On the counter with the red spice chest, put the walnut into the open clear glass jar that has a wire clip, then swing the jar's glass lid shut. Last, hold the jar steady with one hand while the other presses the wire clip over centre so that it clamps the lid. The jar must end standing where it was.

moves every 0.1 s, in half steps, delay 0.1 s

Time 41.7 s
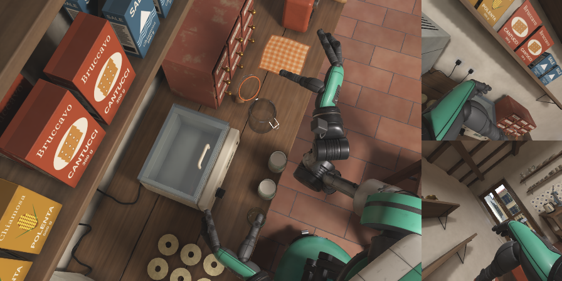C568 R531694375441509580571460558096t515488623i521606624m504606625r487607622l472604602e548785332 L491722289509517598600496491096t515512623i521394624m504394625r487393622l472396602e493787201

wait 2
Ri501500500r500489501l500498501
Ri502500500m501500500r500458494l502476507
Rm502500500r502437467l506446496
Rm502500500r503451448l507440468
Ri501500500r502479458l505464455
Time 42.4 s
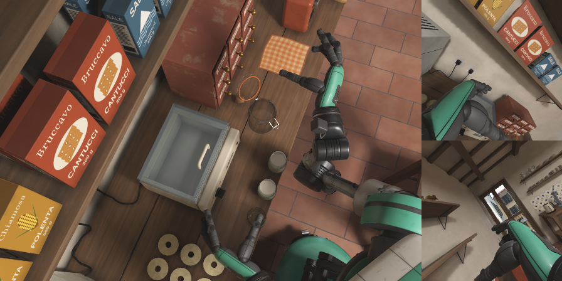C568 R531694375441509580571460558096t515488623i523605624m505606625r488560612l475575609e548785332 L491722289509517598600496491096t515512623i521394624m504394625r487393622l472396602e493787201

Rl501490466
Rl500501485
Rr500500498
Rr500500498l500501497
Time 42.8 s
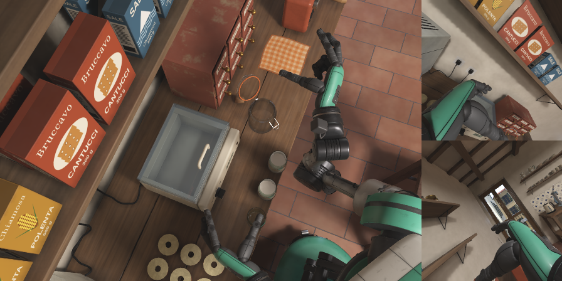C568 R531694375441509580571460558096t515488623i524605624m506606625r490539570l478538562e548785332 L491722289509517598600496491096t515512623i521394624m504394625r487393622l472396602e493787201

R500496504501502502500r500500498
R501492511504504504500r500500498
R501490515509508509500
R500486522511510513500r500501499l501500500
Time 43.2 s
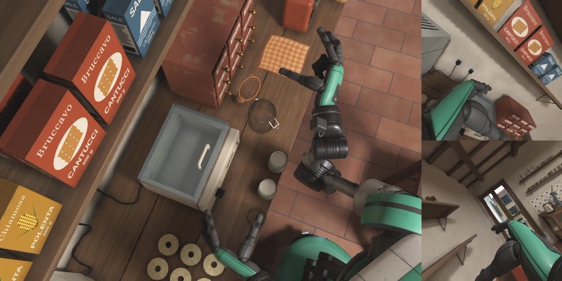C568 R531694376442507581573460556096t515488623i524605624m506606625r490539568l478539560e549785333 L491722289509517598600496491096t515512623i521394624m504394625r487393622l472396602e493787201

R498482528513512513500r500501499e521506514
R496478531519512515500e527506518
R495476534526512516500e530508519
R489474537530510516500e532510520
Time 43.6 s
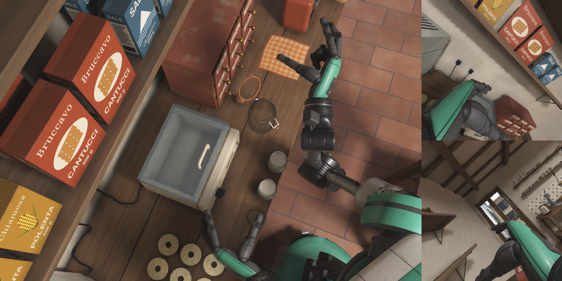C568 R531689382449493585581463546096t515488623i524605624m506606625r490540567l479539560e553786335 L491722289509517598600496491096t515512623i521394624m504394625r487393622l472396602e493787200

R483474538534506514500
R476476537539502512500
R467480537542496508500
R457488539544488503500
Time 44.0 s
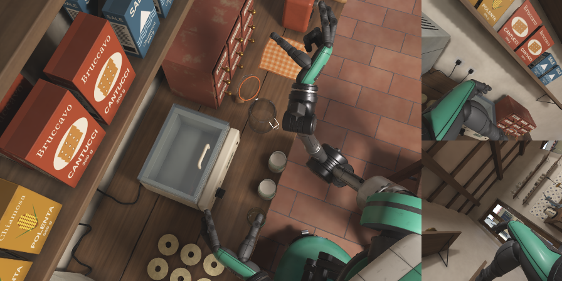C568 R528683390455467583587462532096t515488623i524605624m506606625r490540567l479539560e560788340 L491722289509517598600496491096t515512623i521394624m504394625r487393622l472396602e493787200

R447500542542480495500
R437516545540474487500e556504523
R435538553535464476500e562506520
R440562559525458465500e574508519
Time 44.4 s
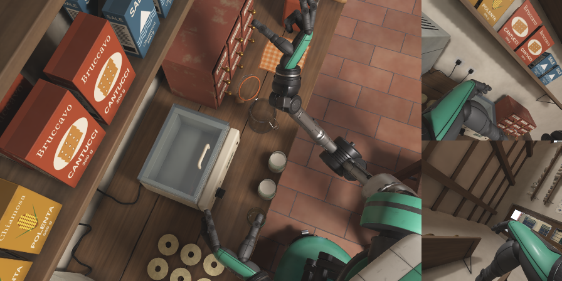C568 R514683400441445559580447530096t515488623i524605624m506606625r490540567l479539560e574789346 L491722289509517598600496491096t515512623i521394624m504394625r487393622l472396602e493787200

R455582558515456454500e585508513
R475594553505458448500e589506509
R491602545495458446500e592500505
R502608539487460444500
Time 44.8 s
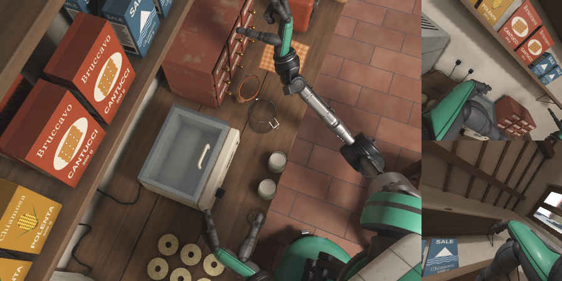C568 R505699410414461535551425542096t515488623i524605624m506606625r490540567l479539560e587790348 L491722289509517598600496491096t515512623i521394624m504394625r487393622l472396602e493787201

R511612535480464443500e585486504
R520614530473468442500e581478506
R530612528468472440500e577470506
R540606522464478442500e568464506
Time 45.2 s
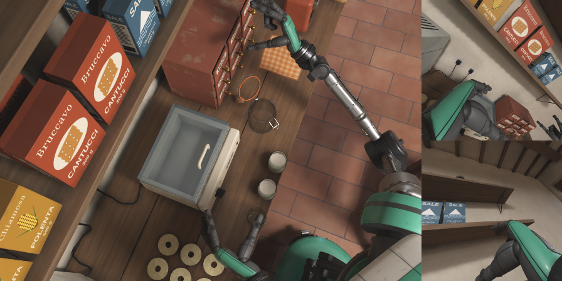C568 R507724416401503511504421561096t515488623i524605624m506606625r490540567l479539560e605788349 L491722289509517598600496491096t515512623i521394624m504394625r487393622l472396602e493787201

R548598516461484444500e561462505
R552588510460490446500
R555578508459496449500
R557568503461500453500
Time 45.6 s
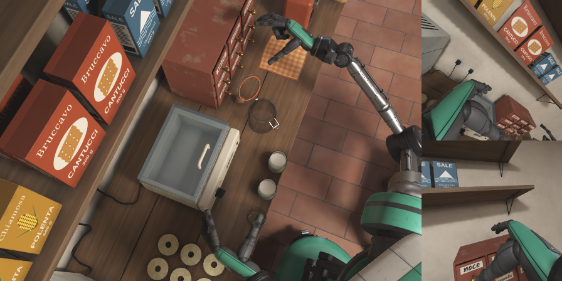C568 R517747419410542492468447578096t515488623i524605624m506606625r490540567l479539560e618780350 L491722289509517598600496491096t515512623i521394624m504394625r487393622l472396602e493787201

R555556499463502458500
R553546498468504462500e525464505
R550536497471504465500e521464507
R543528496476506470500e516470505
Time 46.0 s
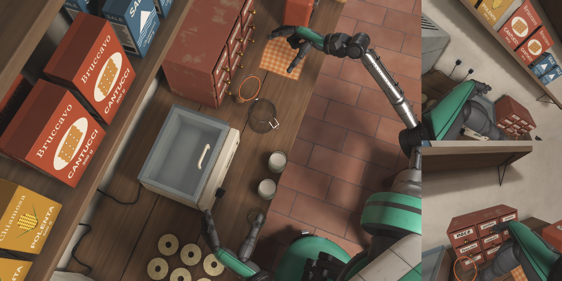C568 R529760419426563478458482589096t515488623i524605624m506606625r490540567l479539560e625773351 L491722289509517598600496491096t515512623i521394624m504394625r487393622l472396602e493787200

R536522495481506476500e511478504
R527514495484506481500
R521510496488504486500
R512506496494502492500
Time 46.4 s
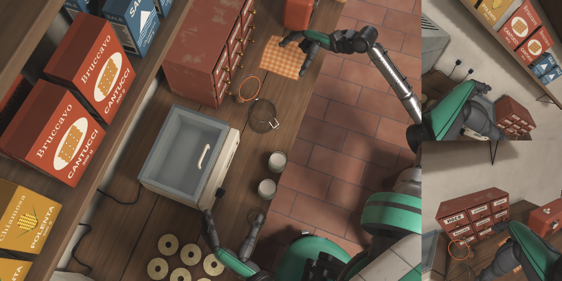C568 R538765418437572470460503592096t515488623i524605624m506606625r490540567l479539560e627768351 L491722289509517598600496491096t515512623i521394624m504394625r487393622l472396602e493787200

hold
R500498500
hold
hold
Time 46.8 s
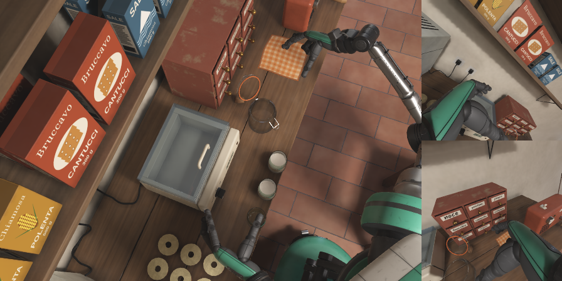C568 R539766417439573469461507592096t515488623i524605624m506606625r490540567l479539560e627768352 L491722289509517598600496491096t515512623i521394624m504394625r487393622l472396602e493787200

R483528506t500502501i500495501m500498500
R464556513t500507501i500489501m500492500
R457568517t500511501i500486501m500488500
R460568518t500512501i500488500m500488500e491492509
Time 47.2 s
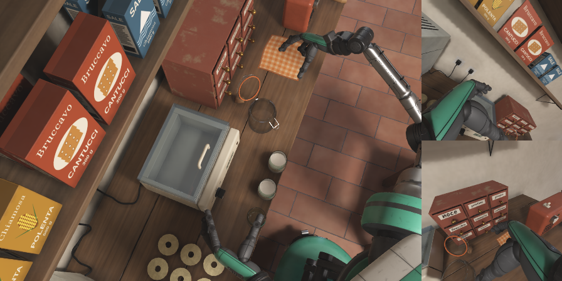C568 R536772419440573468461507592095t515491624i524599625m506603625r490540567l479539560e626768352 L491722289509517598600496491096t515512623i521394624m504394625r487393622l472396602e493787200

R460568518t500512500i500489500m500488500e490486512
R459566516t500512500i500489500m500488500
R456566515t500512500i500490500m500488500
R456566515t500510500i500495500m500494500
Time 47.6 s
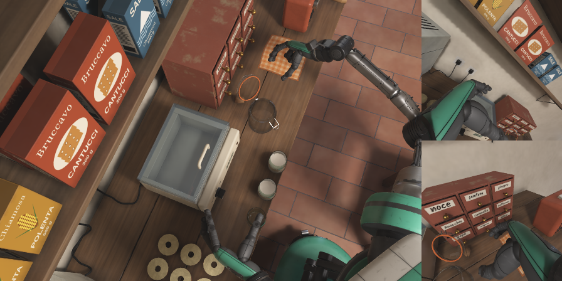C568 R527786422440573468461507592063t515507624i524583626m506587625r490540567l479539560e624765355 L491722289509517598600496491096t515512623i521394624m504394625r487393622l472396602e493787201

R458566514t500503500i500497500m500495500
R462562513t500503500m500496500
R462556505i500497500m500498500r500500499
R462552499t500512499i500494499m500495499r500500497l500500498
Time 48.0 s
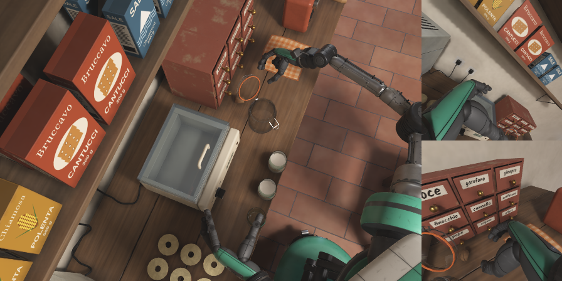C568 R518800425440573468461508592048t515515625i524577626m506578625r490540567l479539560e617761359 L491722289509517598600496491096t515512623i521394624m504394625r487393622l472396602e493787201

R462546488t500502500i500499500m500498500r500500499l500499500
R462538479t500498500i500503500m500501500r500500501l500500501
R462534470m500502500l500500501
R465528471i500502500
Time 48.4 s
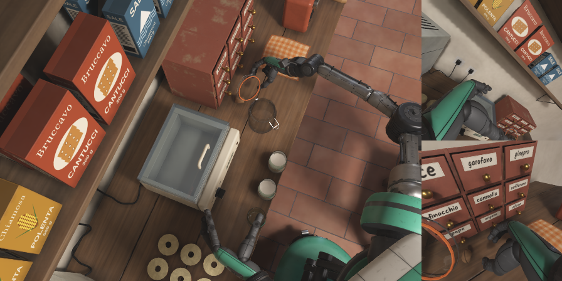C568 R509811422440573469461507592043t515518624i524576625m506576625r490540566l479539560e611766359 L491722289509517598600496491096t515512623i521394624m504394625r487393622l472396602e493787201

R479518479
hold
hold
hold
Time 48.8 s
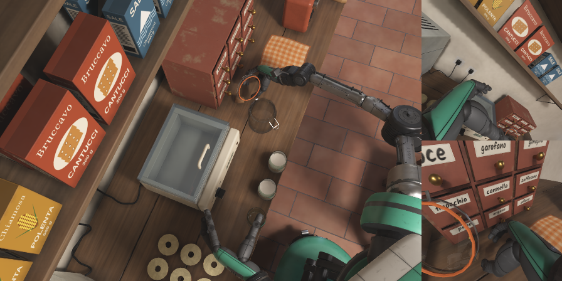C568 R505815419439573469461507592045t515517624i524577625m506577625r490540566l479539560e610768359 L491722289509517598600496491096t515512623i521394624m504394625r487393622l472396602e493787201

R500500500
hold
R490504494t500503500i500499500
R476512483t500508499i500497500m500497500r500500498l500500499
R467516474t500502500i500499500m500499500r500500499l501500500
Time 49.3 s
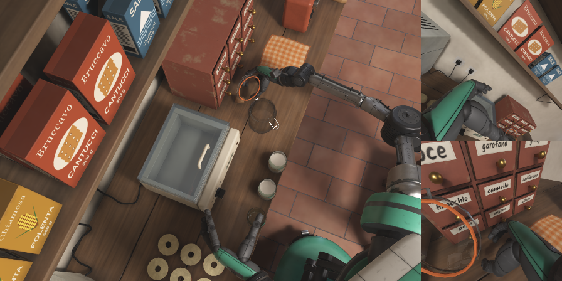C568 R504815418439573469461507592043t515518624i524576625m506577625r490540566l479539560e609768359 L491722289509517598600496491096t515512623i521394624m504394625r487393622l472396602e493787201

R470516472t500498500r500501500
R477514476r500500501l500500501
R481510485t500498500
R487506491
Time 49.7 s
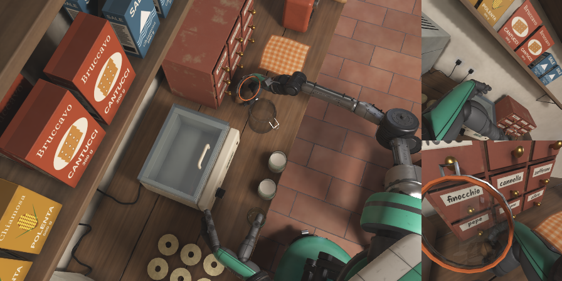C568 R498819413439573469461507592042t515518624i524576625m506576625r490540566l479539560e607771358 L491722289509517598600496491096t515512623i521394624m504394625r487393622l472396602e493787201

hold
hold
R500498500
Rt500505500i500494500m500495500
Rt500511500i500489500m500489500
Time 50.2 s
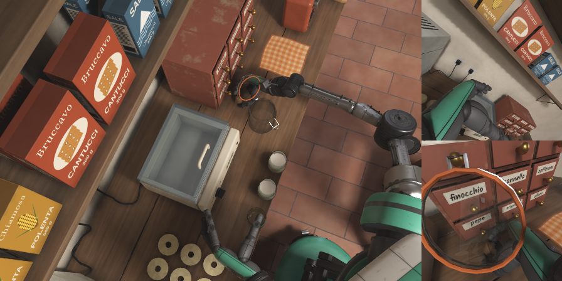C568 R496819412439573469461507592042t515518624i524575625m506576625r490540566l478539560e606773358 L491722289509517598600496491096t515512623i521394624m504394625r487393622l472396602e493787201

Rt500512500i500488500m500489500
Rt500511500i500492500m500489500
Rt500500499i500498500m501500500
R500500500t501506498i499496499m500499499r500500499l501500499
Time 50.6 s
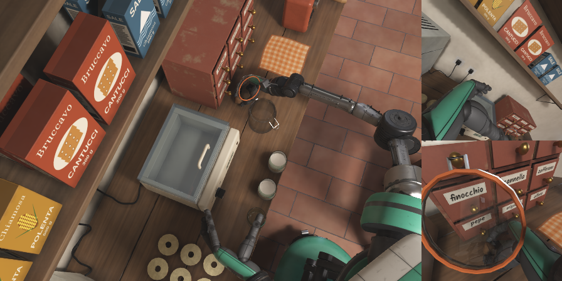C568 R496819412439573469461507592025t515526625i524566626m506565626r490540566l478539560e606773358 L491722289509517598600496491096t515512623i521394624m504394625r487393622l472396602e493787201

Rt501512496i499494497m500497497r500500497l501500497
Rt502515496i499493497m499494497
Rr500500497l501500497
Rt502514497i498491498m500494498r500500497l501500497
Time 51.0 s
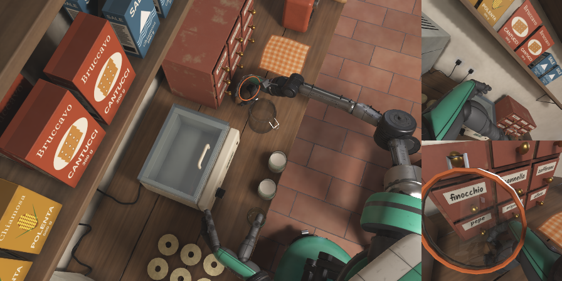C568 R496820412440573469461507592024t515527624i524566625m506566625r490540564l479539557e606773358 L491722289509517598600496491096t515512623i521394624m504394625r487393622l472396602e493787201

Rr500500497
Rr500500497l500500498
hold
R513492512r500501497l500500498
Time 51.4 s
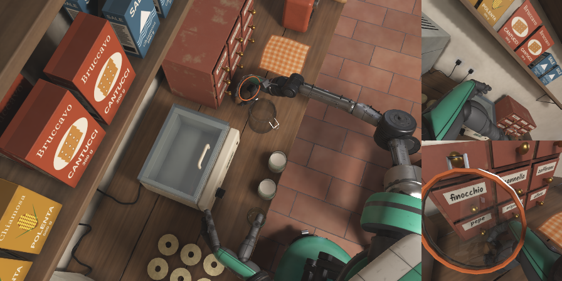C568 R496819412439573469461507592024t515527624i524566626m506565625r490540560l479539554e606773358 L491722289509517598600496491096t515512623i521394624m504394625r487393622l472396602e493787201

R536478531
R555466542
R563460536503502496500r499501499l500501499e538444510 L502498499
R555460521504502496500e539428512
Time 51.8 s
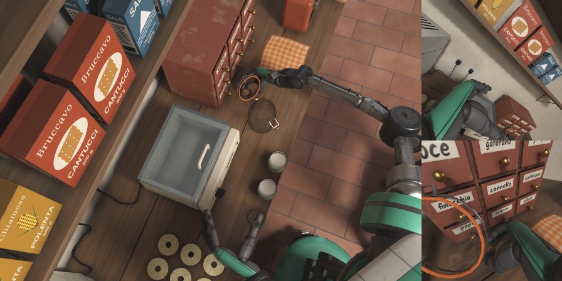C568 R506814420440574470462507592024t515527624i524566626m506565625r490541557l479540552e611766359 L491722289509517598600496491096t515512623i521394624m504394625r487393622l472396602e493787201

R538466505504502496500e532424511
R528474497504504494500r500501499l500501499e525438505
R515478490e521462498
R515478490503502496500e521492494
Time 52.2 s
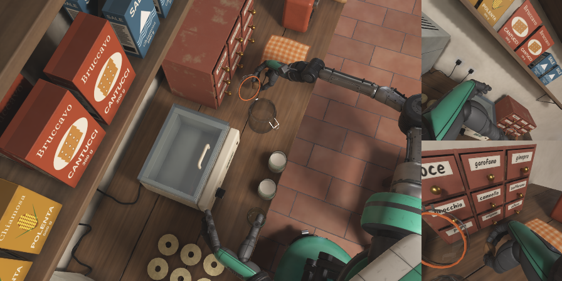C568 R513807420442577474464505593023t515527624i524566626m506565625r490542556l478541551e617753361 L491722289509517598600496491096t515512623i521394624m504394625r487393622l472396602e493787200

R522480491504502496500r500502499l500501500e527522487
R533464486507504492500e538550474
R548438476510508488500
R562424467514510484500
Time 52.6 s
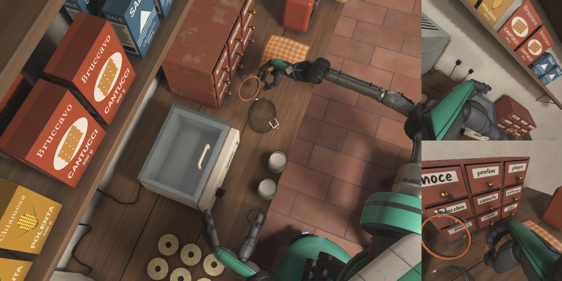C568 R518801418445580478467503594023t515527624i524566626m506565625r490543556l478542551e622758358 L491722289509517598600496491096t515512623i521394624m504394625r487393622l472396602e493787201

R562422462517512480500
R546432457517512480500
R524448450519514479500
R496466444520514477500
